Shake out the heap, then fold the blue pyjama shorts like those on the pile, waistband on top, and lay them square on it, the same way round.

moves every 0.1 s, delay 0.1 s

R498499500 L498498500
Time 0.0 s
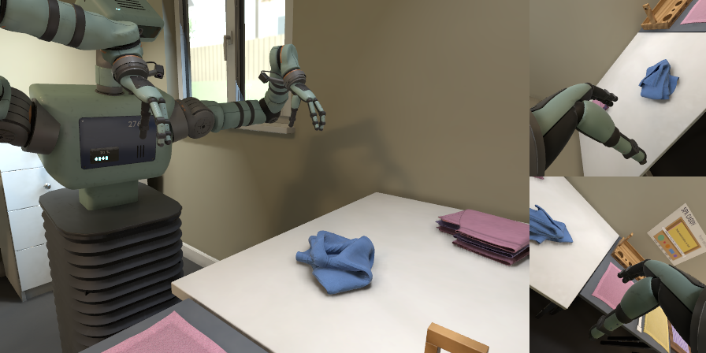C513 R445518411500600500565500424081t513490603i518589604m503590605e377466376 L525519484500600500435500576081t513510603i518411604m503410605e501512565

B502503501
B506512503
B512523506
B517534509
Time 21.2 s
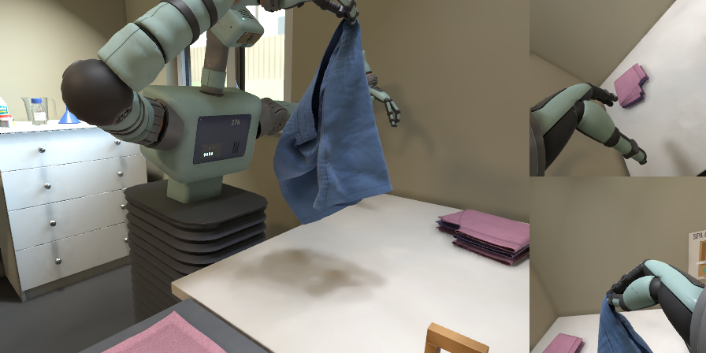C513 R532466402581547535548483414000t514534605i518542605m503540607e437498375 L585519515500600500428500569081t513510603i518411604m503410605e554512593

hold
R498498500
hold
hold
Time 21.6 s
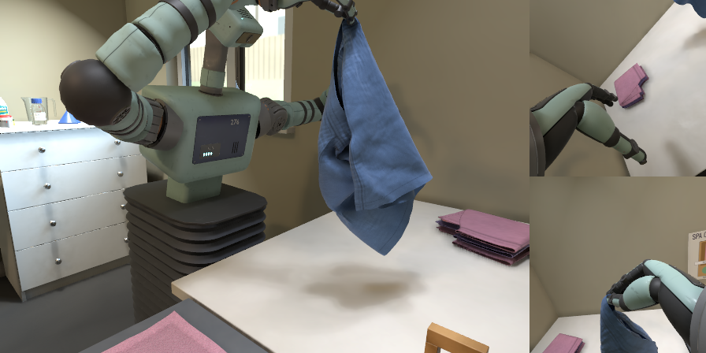C513 R531466402581547535548483414000t514534605i518542605m503540607e437498375 L585519515500600500428500569081t513510603i518411604m503410605e554512593

hold
hold
hold
hold
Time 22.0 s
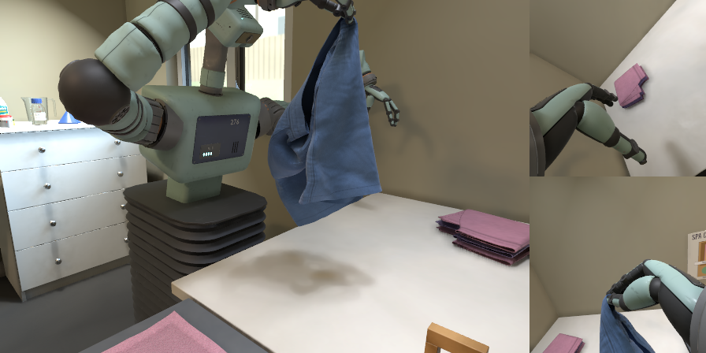C513 R531466402581547535548483414000t514534605i518542605m503540607e437498375 L585519515500600500428500569081t513510603i518411604m503410605e554512593

hold
hold
hold
hold
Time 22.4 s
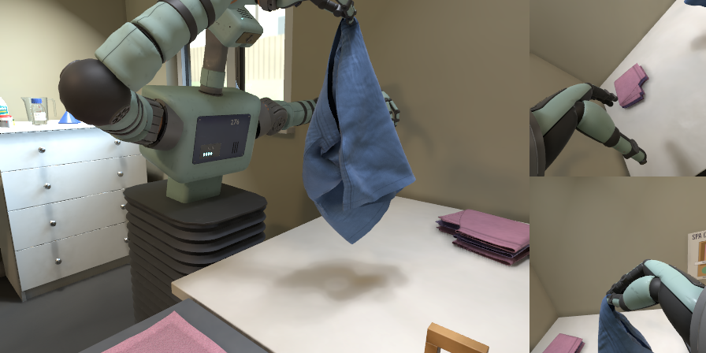C513 R531466402581547535548483414000t514534605i518542605m503540607e437498375 L585519515500600500428500569081t513510603i518411604m503410605e554512593

hold
hold
hold
hold
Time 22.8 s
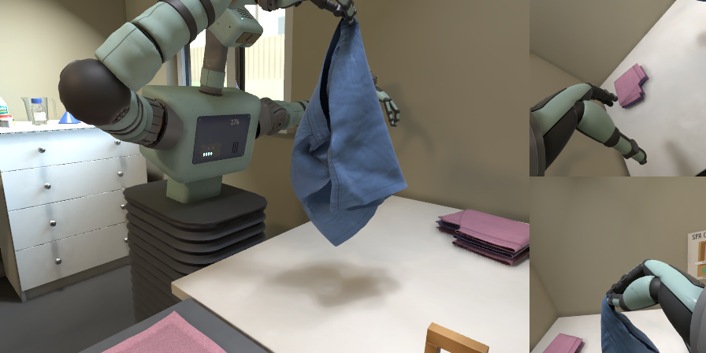C513 R531466402581547535548483414000t514534605i518542605m503540607e437498375 L585519515500600500428500569081t513510603i518411604m503410605e554512593

hold
hold
hold
hold
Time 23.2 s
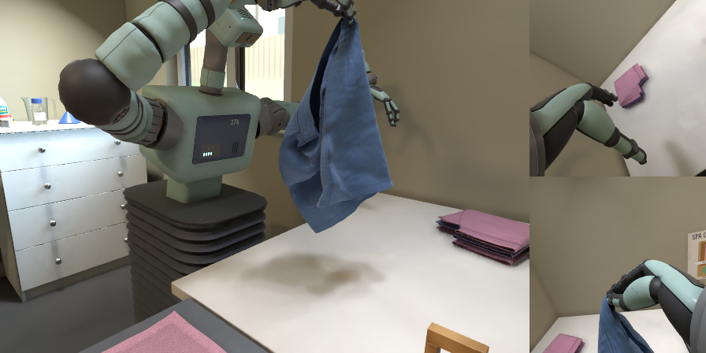C513 R531466402581547535548483414000t514534605i518542605m503540607e437498375 L585519515500600500428500569081t513510603i518411604m503410605e554512593

hold
hold
hold
hold
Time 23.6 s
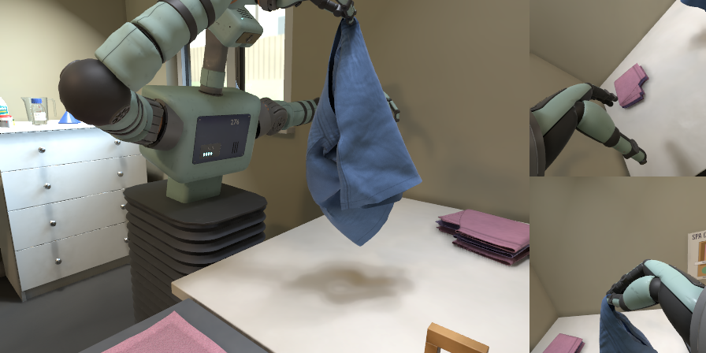C513 R531466402581547535548483414000t514534605i518542605m503540607e437498375 L585519515500600500428500569081t513510603i518411604m503410605e554512593

hold
hold
hold
hold
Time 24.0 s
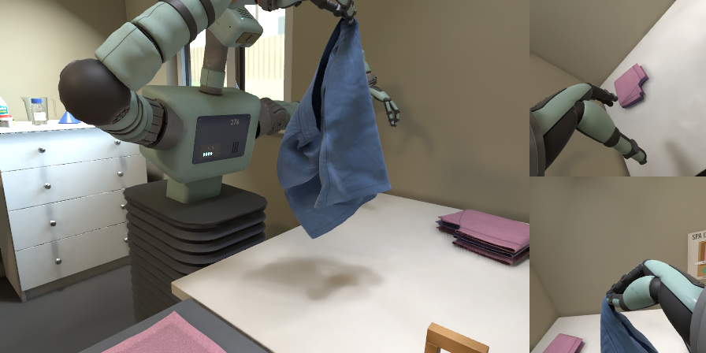C513 R531466402581547535548483414000t514534605i518542605m503540607e437498375 L585519515500600500428500569081t513510603i518411604m503410605e554512593

hold
hold
hold
hold
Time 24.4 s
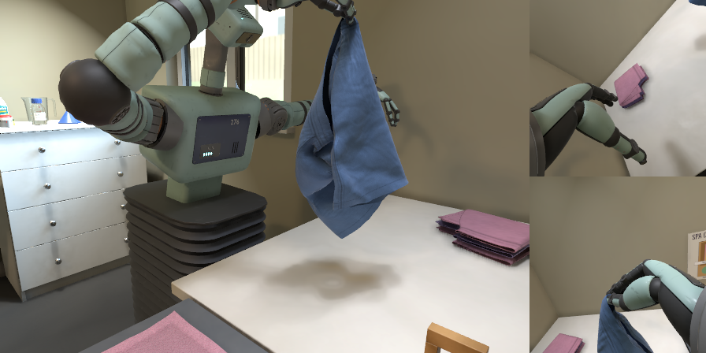C513 R531466402581547535548483414000t514534605i518542605m503540607e437498375 L585519515500600500428500569081t513510603i518411604m503410605e554512593

hold
hold
hold
hold
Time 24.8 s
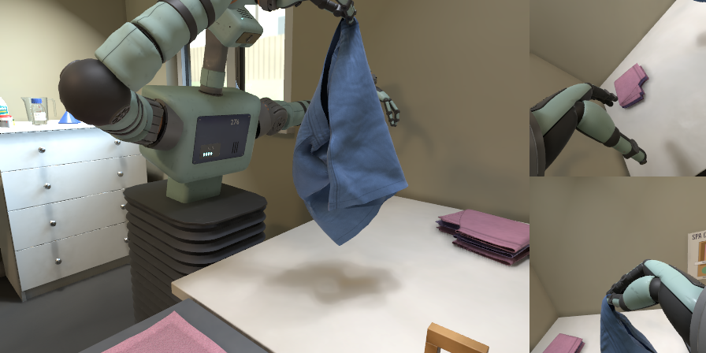C513 R531466402581547535548483414000t514534605i518542605m503540607e437498375 L585519515500600500428500569081t513510603i518411604m503410605e554512593

hold
hold
hold
hold
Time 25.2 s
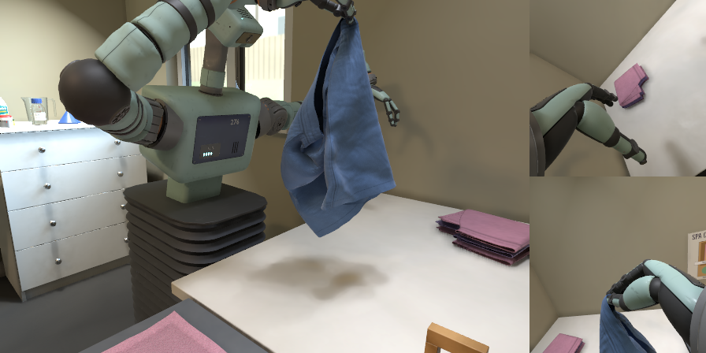C513 R531466402581547535548483414000t514534605i518542605m503540607e437498375 L585519515500600500428500569081t513510603i518411604m503410605e554512593

hold
hold
hold
hold
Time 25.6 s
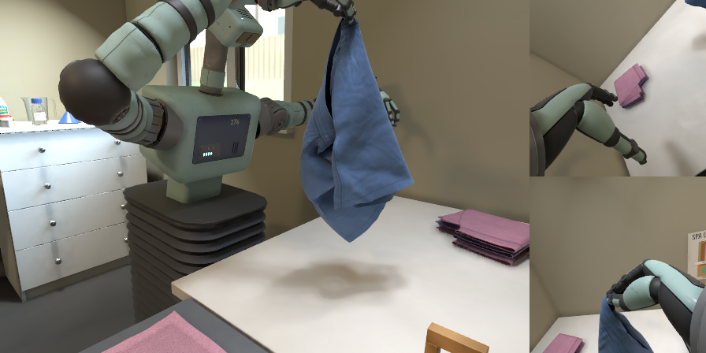C513 R531466402581547535548483414000t514534605i518542605m503540607e437498375 L585519515500600500428500569081t513510603i518411604m503410605e554512593

hold
hold
hold
hold
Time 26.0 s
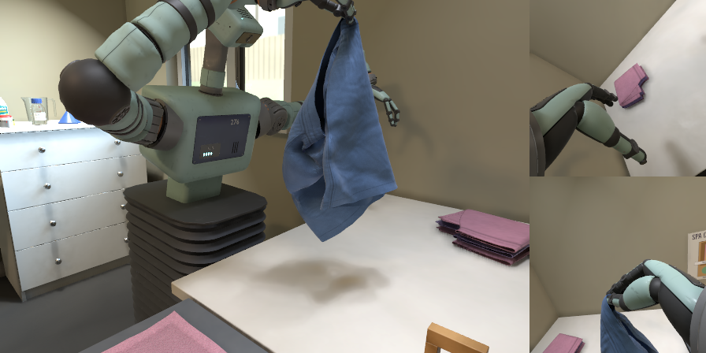C513 R531466402581547535548483414000t514534605i518542605m503540607e437498375 L585519515500600500428500569081t513510603i518411604m503410605e554512593

hold
hold
hold
hold
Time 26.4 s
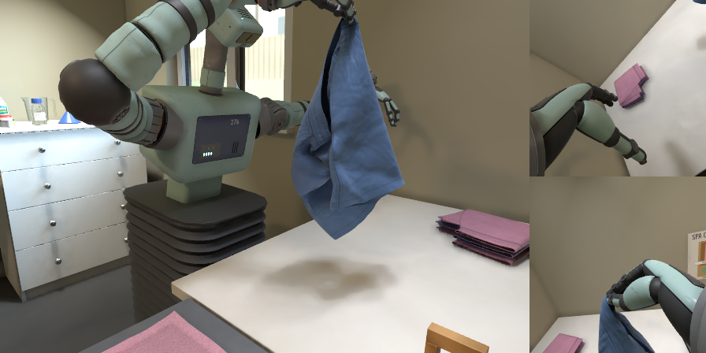C513 R531466402581547535548483414000t514534605i518542605m503540607e437498375 L585519515500600500428500569081t513510603i518411604m503410605e554512593

hold
hold
hold
hold
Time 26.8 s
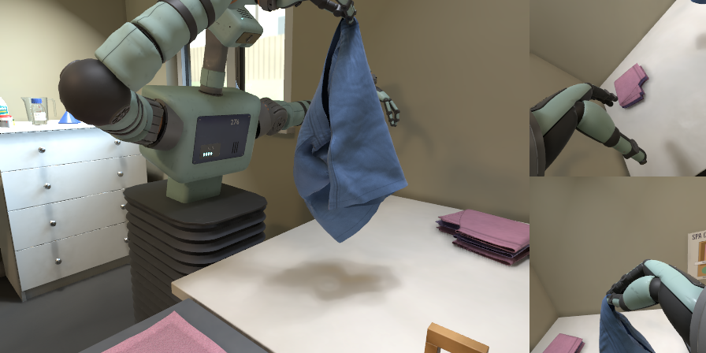C513 R531466402581547535548483414000t514534605i518542605m503540607e437498375 L585519515500600500428500569081t513510603i518411604m503410605e554512593

hold
hold
hold
hold
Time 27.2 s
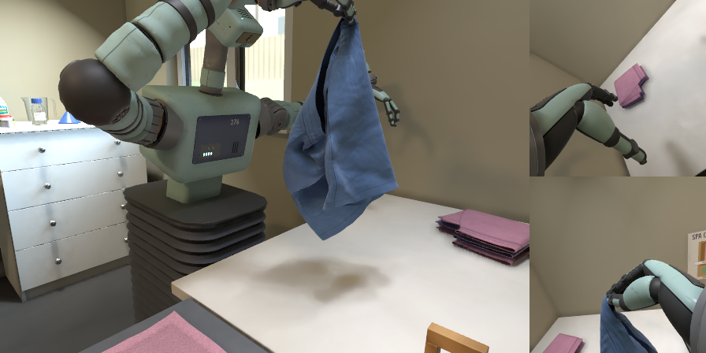C513 R531466402581547535548483414000t514534605i518542605m503540607e437498375 L585519515500600500428500569081t513510603i518411604m503410605e554512593

hold
hold
hold
hold
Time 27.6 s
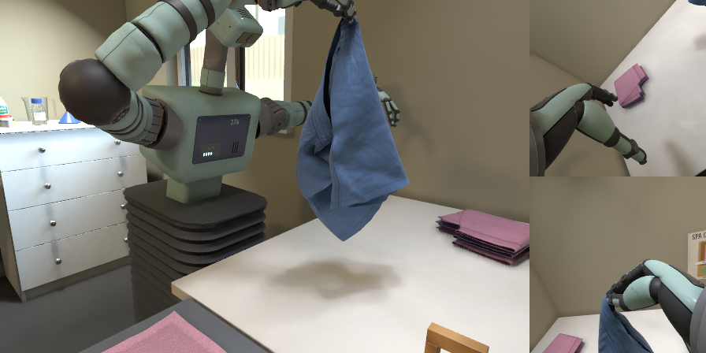C513 R531466402581547535548483414000t514534605i518542605m503540607e437498375 L585519515500600500428500569081t513510603i518411604m503410605e554512593

hold
hold
hold
hold
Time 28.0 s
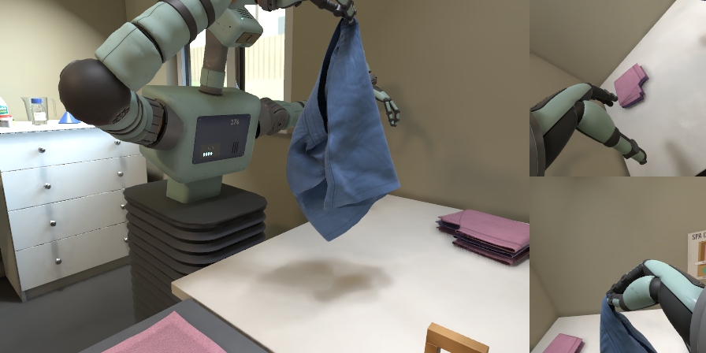C513 R531466402581547535548483414000t514534605i518542605m503540607e437498375 L585519515500600500428500569081t513510603i518411604m503410605e554512593

hold
hold
hold
hold
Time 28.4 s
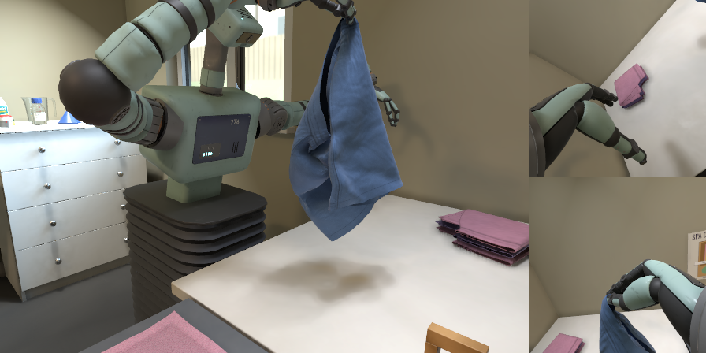C513 R531466402581547535548483414000t514534605i518542605m503540607e437498375 L585519515500600500428500569081t513510603i518411604m503410605e554512593

hold
hold
hold
hold
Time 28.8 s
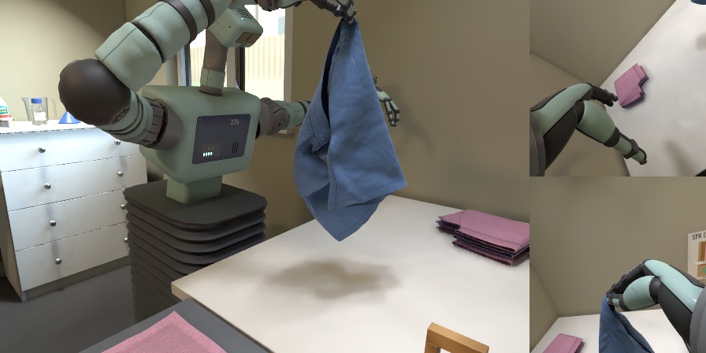C513 R531466402581547535548483414000t514534605i518542605m503540607e437498375 L585519515500600500428500569081t513510603i518411604m503410605e554512593

hold
hold
hold
hold
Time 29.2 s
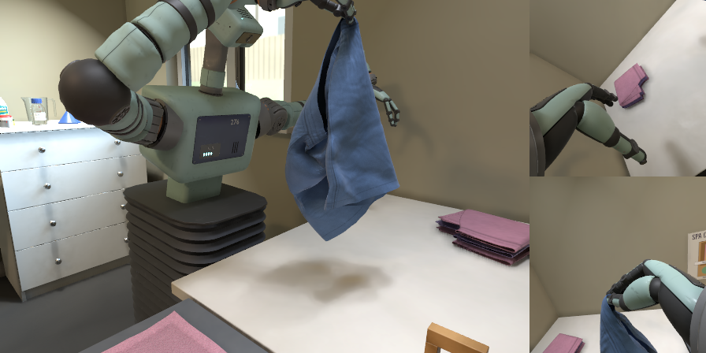C513 R531466402581547535548483414000t514534605i518542605m503540607e437498375 L585519515500600500428500569081t513510603i518411604m503410605e554512593

hold
hold
hold
hold
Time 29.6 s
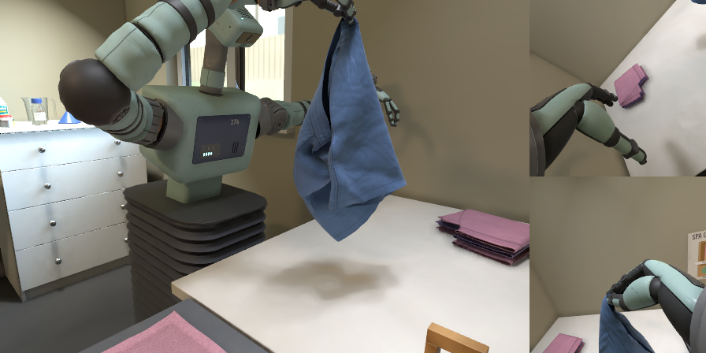C513 R531466402581547535548483414000t514534605i518542605m503540607e437498375 L585519515500600500428500569081t513510603i518411604m503410605e554512593

hold
hold
hold
hold
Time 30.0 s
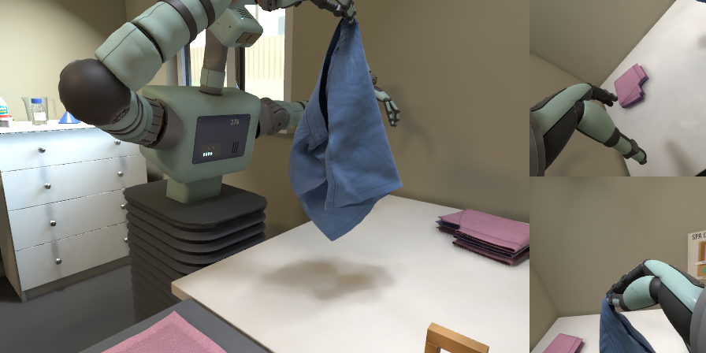C513 R531466402581547535548483414000t514534605i518542605m503540607e437498375 L585519515500600500428500569081t513510603i518411604m503410605e554512593

hold
hold
hold
hold
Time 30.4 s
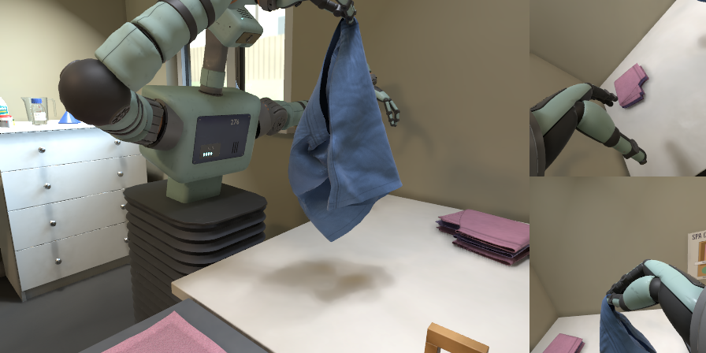C513 R531466402581547535548483414000t514534605i518542605m503540607e437498375 L585519515500600500428500569081t513510603i518411604m503410605e554512593

hold
hold
hold
hold
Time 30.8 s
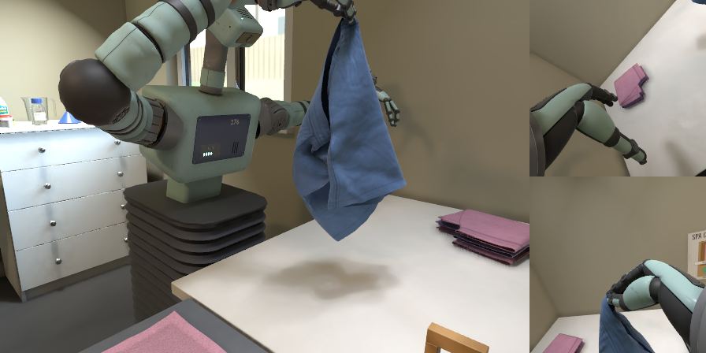C513 R531466402581547535548483414000t514534605i518542605m503540607e437498375 L585519515500600500428500569081t513510603i518411604m503410605e554512593

hold
hold
hold
hold
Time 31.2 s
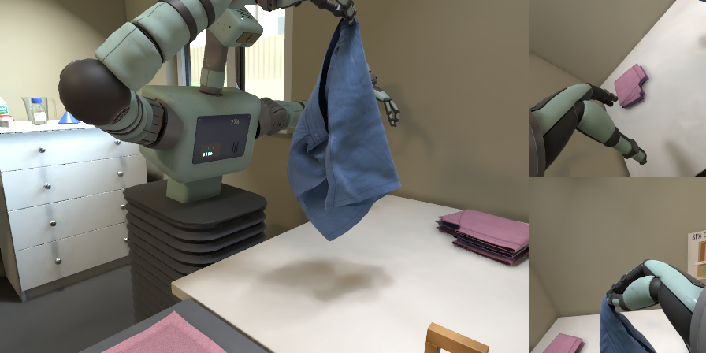C513 R531466402581547535548483414000t514534605i518542605m503540607e437498375 L585519515500600500428500569081t513510603i518411604m503410605e554512593

hold
hold
hold
hold
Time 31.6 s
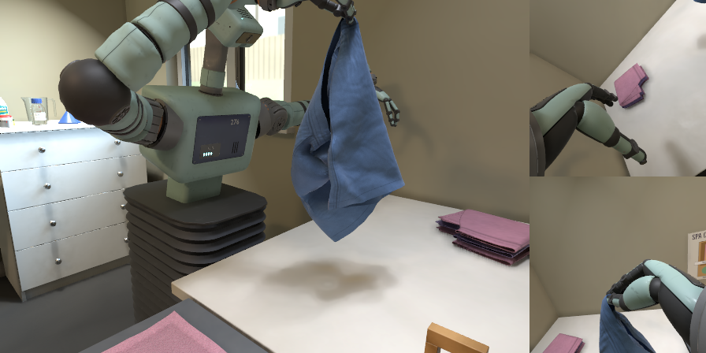C513 R531466402581547535548483414000t514534605i518542605m503540607e437498375 L585519515500600500428500569081t513510603i518411604m503410605e554512593

hold
hold
hold
hold
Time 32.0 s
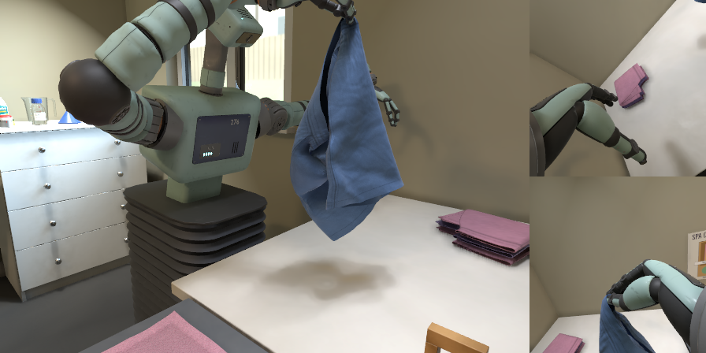C513 R531466402581547535548483414000t514534605i518542605m503540607e437498375 L585519515500600500428500569081t513510603i518411604m503410605e554512593

hold
hold
hold
hold
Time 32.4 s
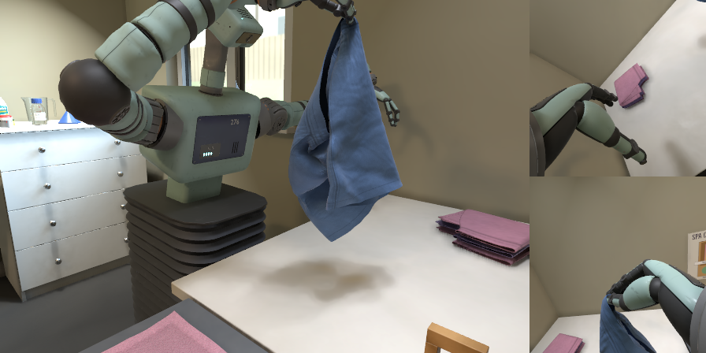C513 R531466402581547535548483414000t514534605i518542605m503540607e437498375 L585519515500600500428500569081t513510603i518411604m503410605e554512593

R494502489500500501500 L498498499
R490507478 L497498498
R489509474499500501500 L495498497500501500500
R489509473 L495499497
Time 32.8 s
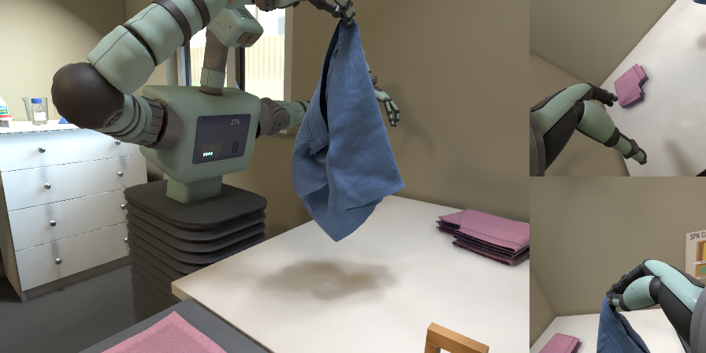C513 R529468398581548535548483414000t514534605i518542605m503540607e433500375 L585519514500600500428500569081t513510603i518411604m503410605e554512593

R490510474499500501500 L496499498500501499500
R491511474 L497499498
R492512475499500501500e489516498 L496498498499501500500
R492512475 L496498497
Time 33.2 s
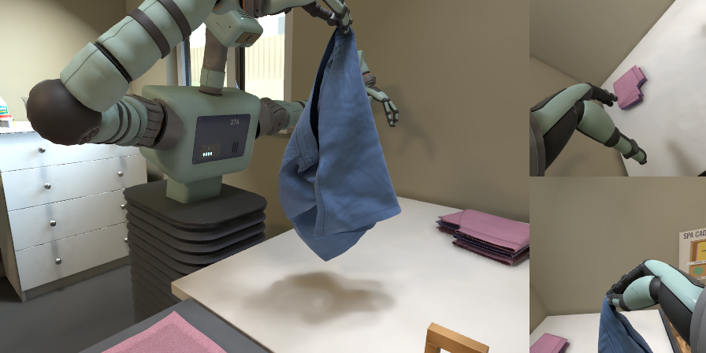C513 R526473385580549535548483414000t514534605i518542605m503540607e426505373 L584519513500600500429500570081t513510603i518411604m503410605e554512593

R493513476499500501500 L496499497500501500500
R494513479498501501500 L495499497
R495514481498501501500 L495498497500501499500
R497515483499500501500 L496498497
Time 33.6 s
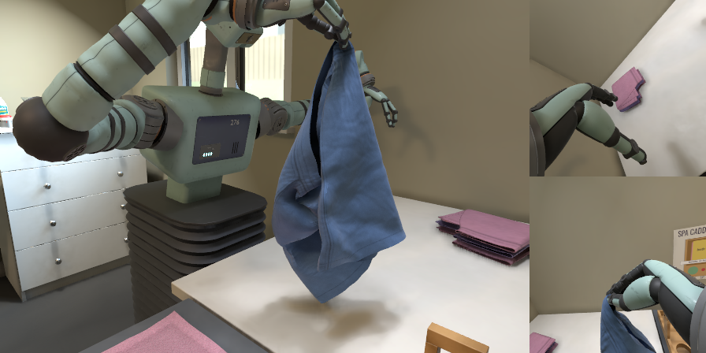C513 R523480375579551534548482414000t514534605i518542605m503540607e421511373 L582519512500600499430501571081t513510603i518411604m503410605e554511593

R498516487499500501500 L496499497499501500500
R498516490498500502500 L495499496499502500500
R499517495498500502500 L495499496
R500518499497499502500 L495499497
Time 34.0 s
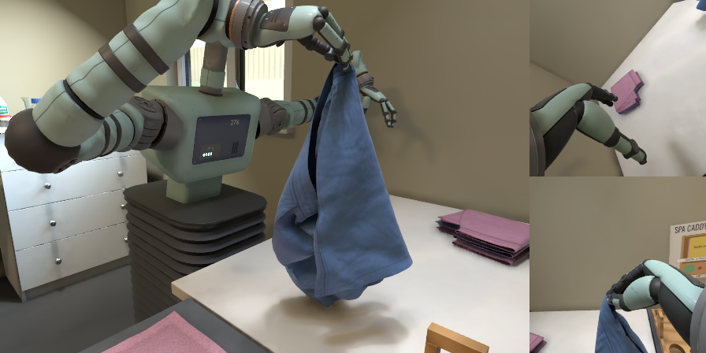C513 R522487368578553533549481415000t514535605i518542605m503540607e418515373 L581519510501600499431502573081t513510603i518411604m503410605e555511592

R505519504496497503500 L495499497500501500500
R510520510496496504500 L496499496
R515520515495496504500e514510500 L496499496499501499500
R519521518494496504500t503530484 L495499497499502499500
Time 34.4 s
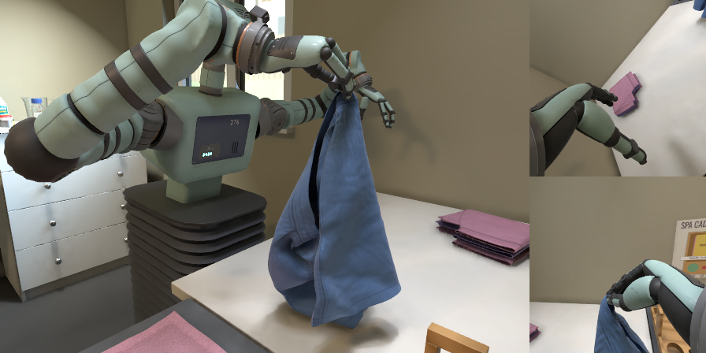C513 R525497370574559533553479418000t514535605i518542605m503540607e418518373 L579519508501600499432502574081t513510603i518411604m503410605e555509591

R524523521495496504500 L495499497
R526522524495496504500 L495499496500501500500
R526523525495496504500 L494499495499501500500
R527523525495496504500 L494499496499502500500
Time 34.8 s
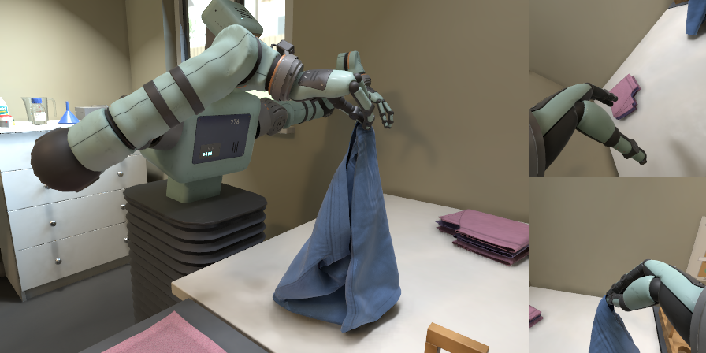C513 R535508378568566532559476423000t514535605i518542605m503540607e427522373 L578520506502600498434503575081t513510603i518411604m503410605e555508591

R526523523495496505500 L495499496
R523523521494496505500 L495499496500501500500
R520524519493494504500 L494499495499502499500
R517524518493492504500e519511506 L494499495
